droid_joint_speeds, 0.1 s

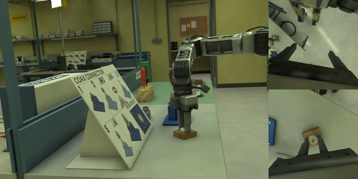R joints 89 61 -103 113 84 -78 52, 397 -265 34, 0 0 -100, 0 100 0, 29. L joints 151 41 -98 115 -34 100 -104, 246 133 379, 0 0 -100, 0 100 0, 110. Torso joints 419. Camera 955 638 347, -38 -91 -15, -92 39 -7

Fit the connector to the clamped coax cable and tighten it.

[0.15, 0.04, 0.12, 0.05, 0.16, -0.21, -0.02, 0.84, 0.00, 0.00, 0.00, 0.00, 0.00, 0.00, 0.00, 0.00, 0.000]
